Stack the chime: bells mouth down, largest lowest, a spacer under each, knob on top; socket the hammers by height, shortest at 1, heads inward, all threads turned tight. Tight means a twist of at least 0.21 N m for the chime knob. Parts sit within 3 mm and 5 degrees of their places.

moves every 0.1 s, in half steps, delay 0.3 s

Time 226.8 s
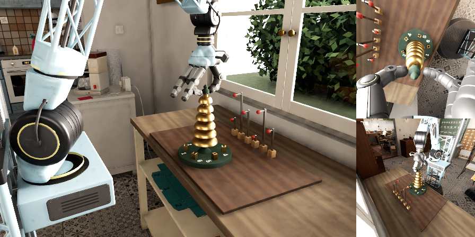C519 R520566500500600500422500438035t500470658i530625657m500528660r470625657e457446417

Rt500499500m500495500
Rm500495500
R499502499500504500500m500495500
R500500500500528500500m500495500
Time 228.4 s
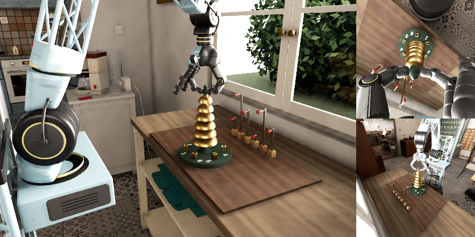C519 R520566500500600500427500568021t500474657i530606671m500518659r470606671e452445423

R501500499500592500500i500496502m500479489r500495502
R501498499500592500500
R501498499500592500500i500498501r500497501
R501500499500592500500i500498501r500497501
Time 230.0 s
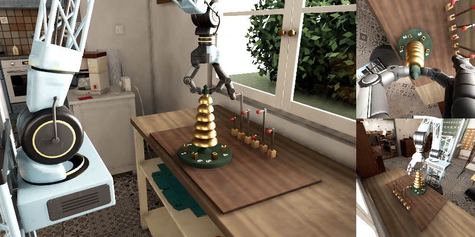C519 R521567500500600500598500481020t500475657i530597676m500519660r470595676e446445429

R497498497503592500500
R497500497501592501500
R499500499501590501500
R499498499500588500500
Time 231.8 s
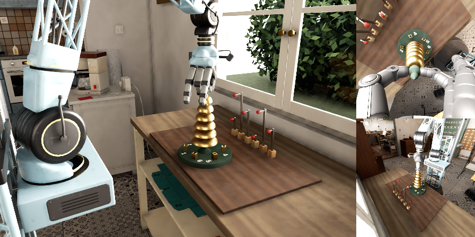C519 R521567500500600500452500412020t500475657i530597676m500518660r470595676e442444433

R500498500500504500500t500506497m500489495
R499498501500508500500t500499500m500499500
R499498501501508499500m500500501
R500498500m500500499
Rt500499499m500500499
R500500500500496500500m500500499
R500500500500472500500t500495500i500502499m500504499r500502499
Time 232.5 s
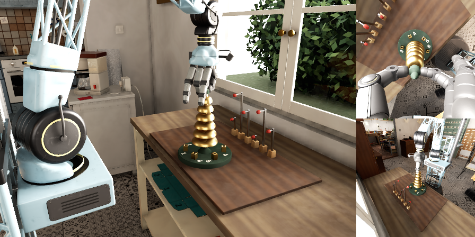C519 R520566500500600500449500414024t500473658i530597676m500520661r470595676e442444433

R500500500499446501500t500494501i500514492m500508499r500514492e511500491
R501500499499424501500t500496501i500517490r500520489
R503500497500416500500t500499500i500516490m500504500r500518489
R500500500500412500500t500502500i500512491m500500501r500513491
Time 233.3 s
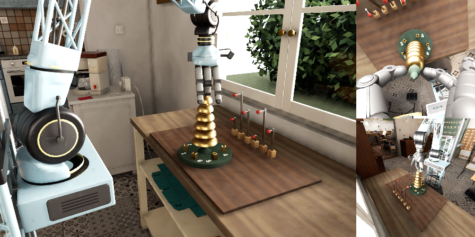C519 R521566500500600500517500401036t500469658i530618663m500528660r470618662e444444431

R500500503499412501500
R500500500500412500500r500501499
R500500500500412500500i500502498
R500498500500412500500
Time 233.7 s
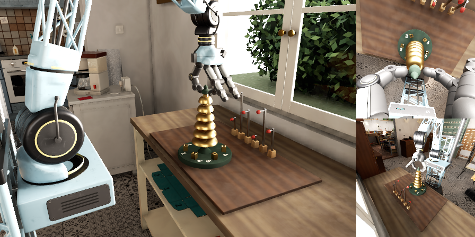C519 R521566500500600500571500430034t500470658i530623658m500527660r470623658e446445430

R501500501500410500500
R501500501500408500500
R499500501500408500500
R499500501500408500500i500503497
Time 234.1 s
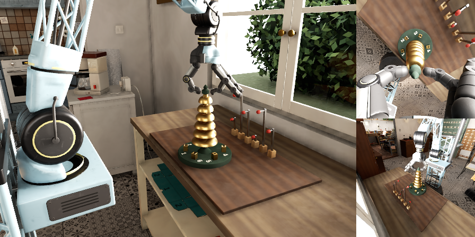C519 R521566500500600500599500485034t500470658i530623659m500527660r470623658e447445429

R499500501500408500500
R500500500499408501500
R499498501499408501500
R497498500500408500500
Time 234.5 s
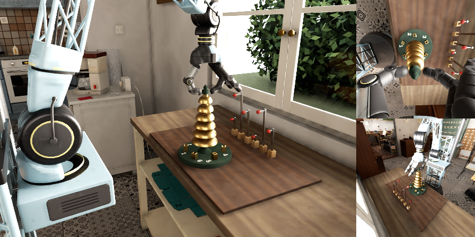C519 R521566500500600500588500548034t500470658i530623659m500527660r470623658e448445427

R499500499500410500500
R500500500500410500500
R500500500500408500500
R497500500500408500500
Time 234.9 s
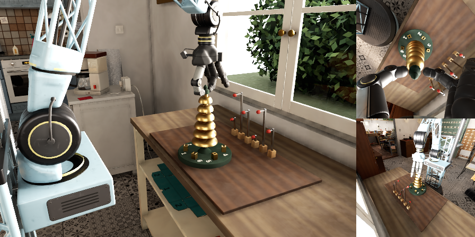C519 R521566501500600500541500591034t500470658i530622659m500527660r470623658e449445426

R497500500499408499500
R500500500499408499500
R500500497500408500500
R499500499500408500500
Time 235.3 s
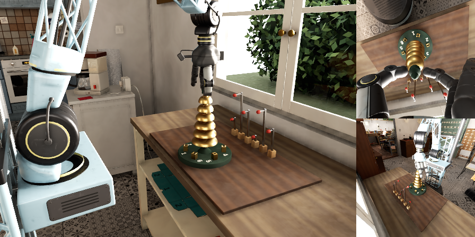C519 R520566500500600500479500598034t500470658i530622659m500527660r470623658e451445425

R499500499500408500500
R499500499500408500500
R500500497499408501500
R500500497500408500500e516504485
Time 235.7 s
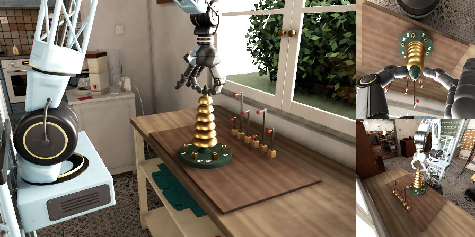C519 R520566500500600500424500565034t500470658i530622659m500527660r470623658e452445423

R500500500500410500500
R500500497500410500500
R500500500499410499500
R500500500499418499500
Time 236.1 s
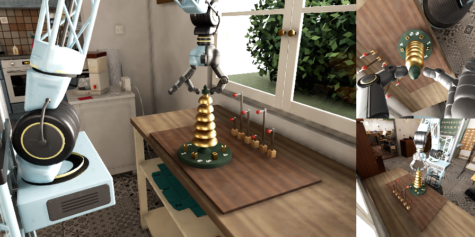C519 R520566500500600500400500506034t500470658i530622659m500527660r470623658e454446420

R500500500500432500500
R501500499500458500500
R501500499500482500500
hold
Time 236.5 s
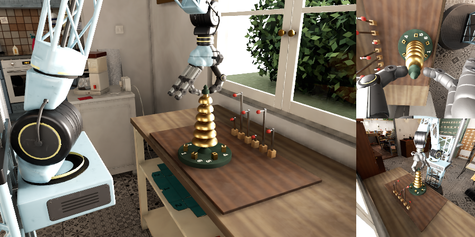C519 R520566500500600500414500448034t500470658i530622659m500527660r470623658e456446418

hold
R500500500
hold
Rt500501500i500502498m500499500
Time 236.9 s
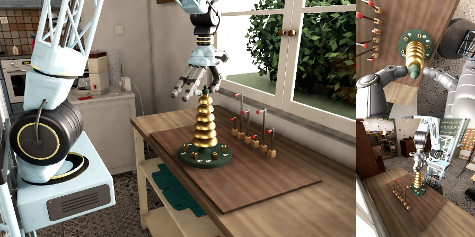C519 R520566500500600500422500437034t500470658i530622659m500527660r470623658e457446417

R501500499500498500500t500505500m500495500
R503500500500494500500m500495500
Rt500501500m500495500
R500500500t500498500m500495500
Rm500495500
R499500499500502500500t500501499m500497498r500501499
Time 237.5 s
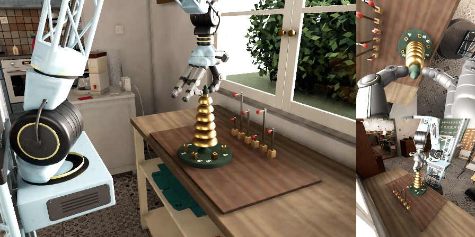C519 R520566500500600500423500436027t500473658i530621660m500523660r470623658e457446417

R500500500500522500500t500507497i500500499m500490494r500498501
R500500500500550500500t500512495i500497503m500484490r500495504
R500498503500574500500t500513494i500494505m500482489r500492506
R500498503501586501500t500513495i500493505m500480490r500494505
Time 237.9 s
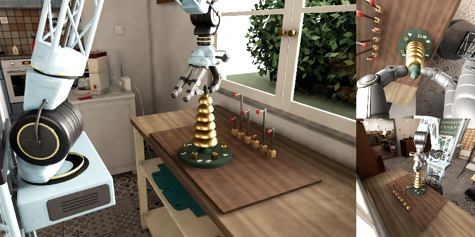C519 R520566500500600500423500437025t500472658i530621660m500520660r470623659e457446418

R500498503501590501500i500493505r500496503
R499498501501592499500i500494504r500498501
R499498501500592500500i500493504
R500498500500592500500t500512494i500493504r500498501
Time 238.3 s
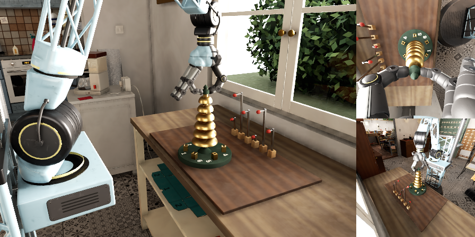C519 R520567500499600500401499483021t500475657i530613667m500519659r470611668e455446420

R501498501500592500500i500493504r500495503
R501498501500592500500i500493504r500494503
R501498501500592500500
R501498501500592500500i500496502r500495502
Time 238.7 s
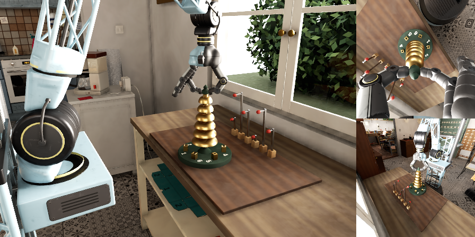C519 R520567500499600500408499539021t500475657i530606671m500519660r470608670e453445422

R500498500500592500500r500495503
R501498499500590500500i500498501r500494503
R501498499500590500500
R501498499500592500500
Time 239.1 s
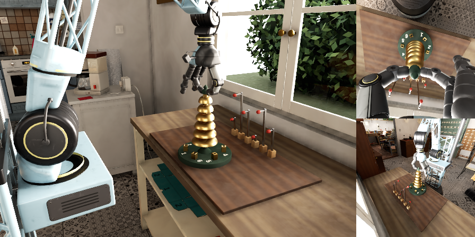C519 R520567501500600500457500590020t500475657i530599675m500519660r470601673e451445424

R501498499500592500500
R501498499500592500500
R501498499500592500500
R501498499500592500500
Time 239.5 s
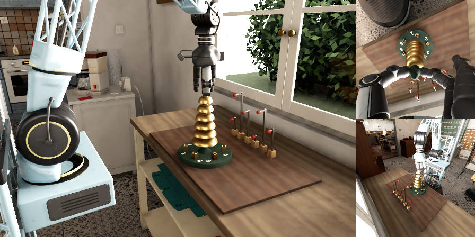C519 R521567501500600500520500598021t500475657i530598675m500519660r470596676e450445426

R501498499500592500500
R500498497500592500500
R500498497500592500500
R500498497500592500500
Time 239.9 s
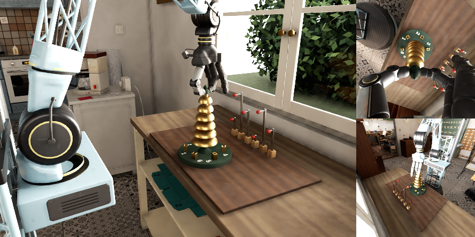C519 R521567501500600500575500567021t500475657i530598676m500519660r470596676e448445428

R500498497500592500500
R500498497500592500500
R500498497500592500500
R500498497500592500500
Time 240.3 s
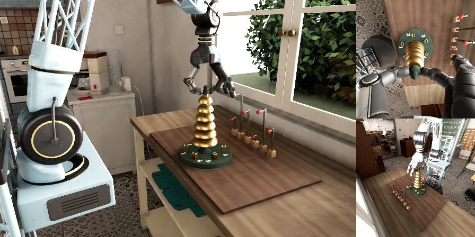C519 R521567500500600500599500516021t500475657i530598676m500519660r470596676e447445429

R499498499501592499500
R499498499501592499500
R497498497501590501500
R499500499501590501500
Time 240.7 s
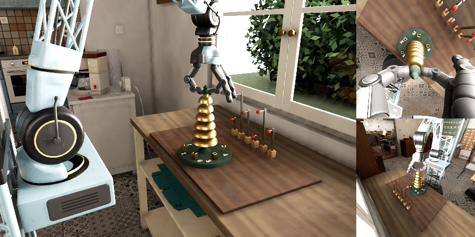C519 R521567500500600500585500447020t500475657i530598676m500519660r470596676e445445430

R499498499500590500500
R499498499500588500500
R497498500500588500500
R497498500501588499500
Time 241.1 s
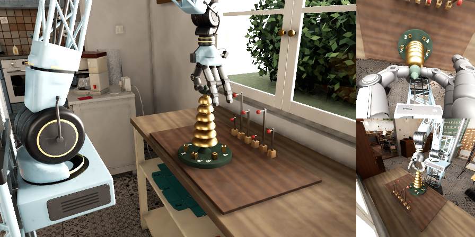C519 R521567500500600500536500407020t500475657i530598676m500519660r470596676e444444432

R497498500501580499500
R497498500501566499500
R500498500500542500500
R500498500500518500500
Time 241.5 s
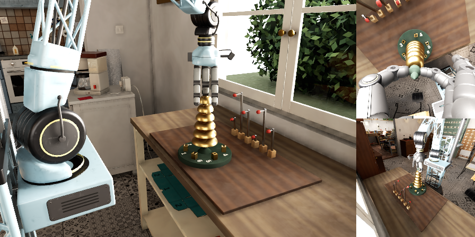C519 R521567500500600500476500403020t500475657i530598676m500519660r470596676e443444433

hold
hold
R500498500500504500500t500508496i500499500m500488494r500499500
R500498500500508500500t500501499i500499500m500497499r500499500
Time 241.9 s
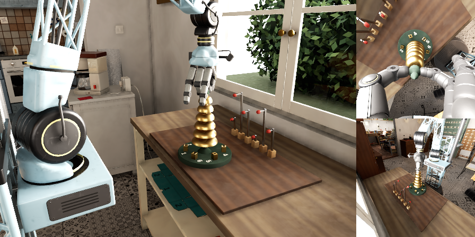C519 R521567500500600500452500412020t500475657i530598676m500519660r470596676e442444433

R500498500500508500500t500499500i500501500m500499500r500501500
Ri500501500m500500499r500501500
Rt500499500m500500499
R500500500501496499500m500500499
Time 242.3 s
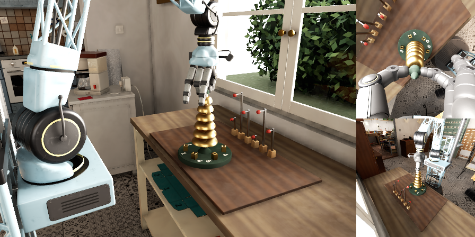C519 R521567500500600499449499414023t500473658i530597676m500520660r470595676e442444433

R500500500500472500500t500496500m500503500
R501500499500444500500t500494501i500512493m500508500r500513493
R501500499500424500500t500494501i500515491r500517490
R500500500500416500500t500498500i500516490m500504500r500516490
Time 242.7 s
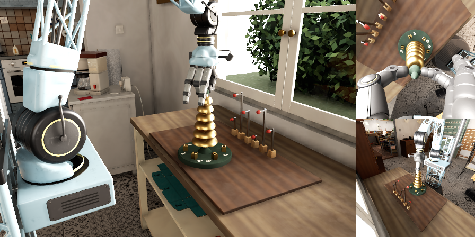C519 R520567500500600500454500411026t500472658i530598676m500522660r470596676e442444433

R500500500500412500500t500502499i500514490r500515489
R501500501499410501500i500511491m500499500r500512490
R501500499499412501500t500502500i500508493r500509493e512500490
R501498499500412500500r500505496
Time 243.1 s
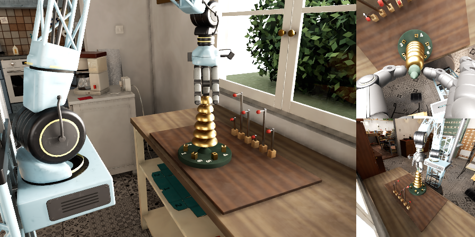C519 R521567500500600500509500400037t500468658i530616664m500528660r470615665e443444432

R503500500500412500500i500503497
R501500501500412500500
R500500503500412500500
R500500500500412500500
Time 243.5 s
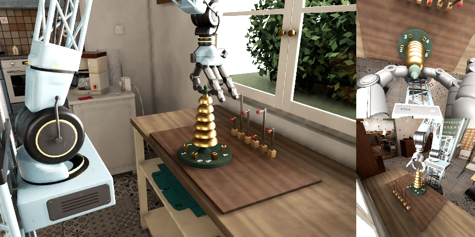C519 R521567499500600500566500425034t500470658i530624658m500527660r470624658e445444430

R500500500500410500500
R500500500499410501500
R499500501499408501500
R500498500500408500500
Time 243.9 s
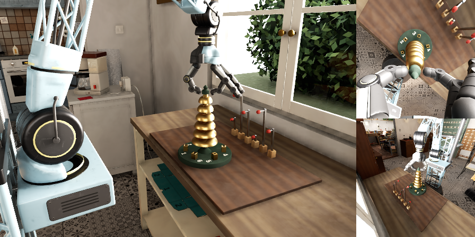C519 R521567500500600500597500477034t500470658i530624657m500527660r470624657e446445429

R500500503500408500500
R500500500500410500500
R499500501500408500500
R499500501500408500500
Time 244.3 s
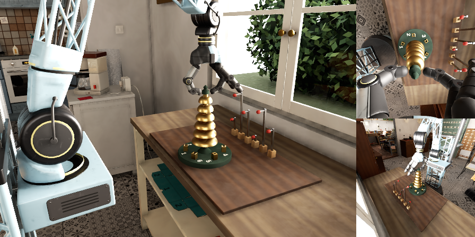C519 R521567500500600500591500540034t500470658i530624657m500527660r470624657e448445428

R500500500500408500500
R500500500500408500500
R499500499500408500500
R497500500499408499500
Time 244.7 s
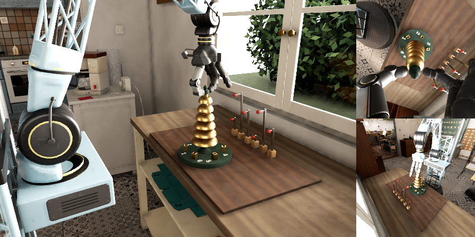C519 R521567501500600500549500587034t500470658i530624657m500527660r470624657e449445427

R497500500497410500500
R497500500499410501500
R499500499500408500500
R500500500500408500500
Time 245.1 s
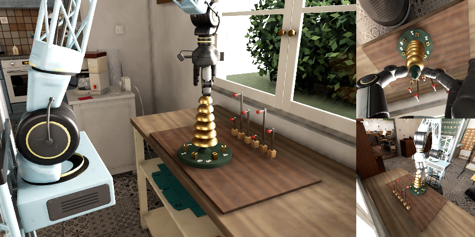C519 R520567501500600500486500599034t500470658i530624657m500527660r470624657e450445425

R499498499500408500500
R500500497500408500500
R500500497500408500500
R499500499500408500500e515504487
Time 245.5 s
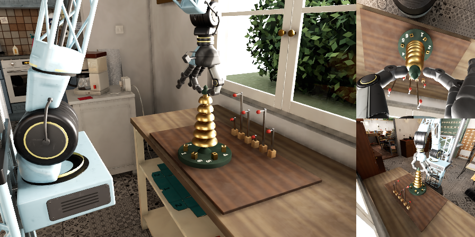C519 R520567500500600500435500576034t500470658i530624657m500527660r470624657e451445424

R500500500499408499500
R500500497500408500500
R500498500500408500500
R501500499500410500500
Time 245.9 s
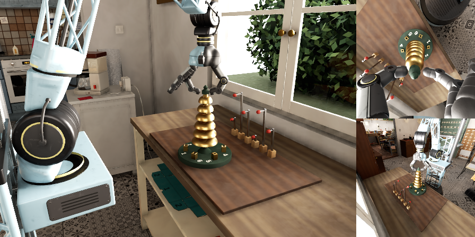C519 R520567500500600500401500514034t500470658i530624657m500527660r470624657e454445421

R501500499500420500500
R500500497500432500500
R500500500500458500500
R500500500500482500500
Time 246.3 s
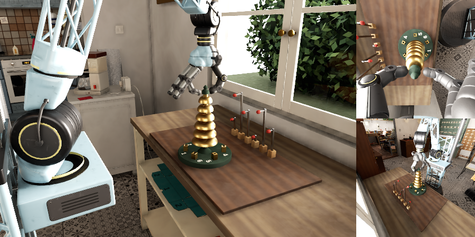C519 R520567500500600500411500453034t500470658i530624657m500527660r470624657e456446418

hold
hold
R500500500500498500500t500501500m500499500
R500500500500496500500t500505500m500495500
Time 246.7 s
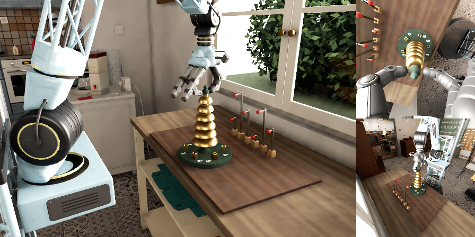C519 R520567500500600500422500437034t500470658i530624657m500527660r470624657e457446418

R500500500500496500500
Rt500504500m500495500
Rt500498500m500495500
R500500500500504500500m500495500
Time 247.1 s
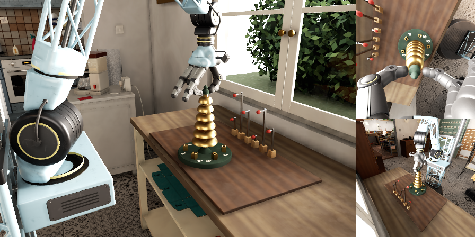C519 R520567500500600500423500436028t500472658i530624657m500524660r470624657e457446418

R500500500500528500500t500502499i500500501m500497499
R499500501500556500500t500508496i500496504m500490494r500495504
R499500501500578500500t500513494i500493506m500483490r500493506
R499500501500586500500t500512494i500493506m500481489r500492506
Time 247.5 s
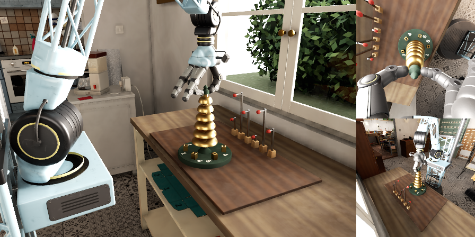C519 R520567500500600500422500437026t500471658i530624657m500521661r470624657e457446418

R500498503500590500500t500513494i500492506m500481490r500492506
R500498503500592500500t500513495i500492506r500492506
R501498501500592500500i500492506r500492505
R501498501500592500500i500492505r500492505
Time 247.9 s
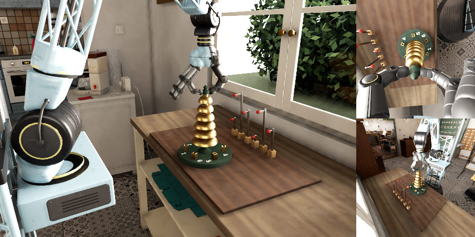C519 R520567500500600500400500494021t500474657i530617663m500519659r470615664e455446420

R501498501500592500500i500492505r500492505
R500498500500592500500i500492505r500492505
R501498501500592500500i500492504r500492505
R501498501500592500500
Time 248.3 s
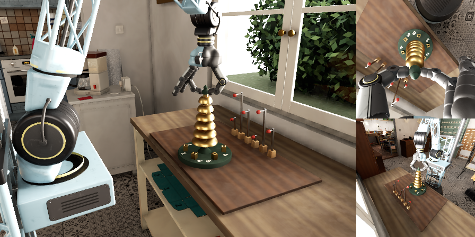C519 R520567500499600500417499556021t500475657i530607670m500519659r470606671e453445423

R501498501500592500500
R500498500500592500500t500512494i500496502r500499500
R501498501500592500500
R503498500500590500500
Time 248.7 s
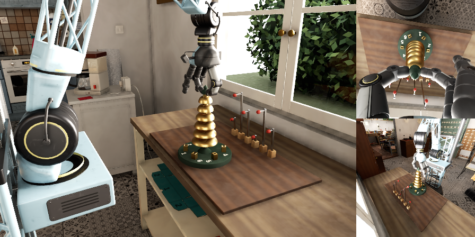C519 R521567501500600500467500595021t500475657i530599675m500519659r470598675e451445425

R501498499500590500500i500498501r500498501
R501498499500592500500
R501498499500592500500
R501498499500592500500
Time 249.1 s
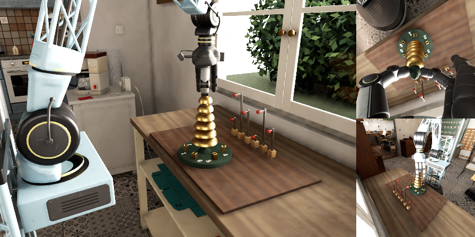C519 R521567501500600500530500595021t500475657i530595676m500519659r470597675e449445426

R501498499500592500500
R501498499500592500500
R501498499500592500500
R500498497500592500500
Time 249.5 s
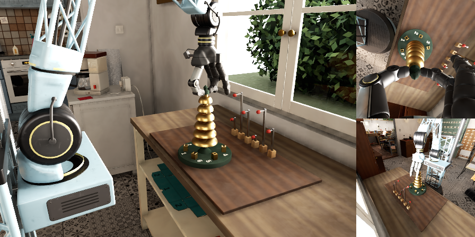C519 R521567500500600500577500564021t500475657i530595676m500519659r470596676e448445428

R500498497500592500500
R500498497500592500500
R500498497500592500500
R500498497500592500500
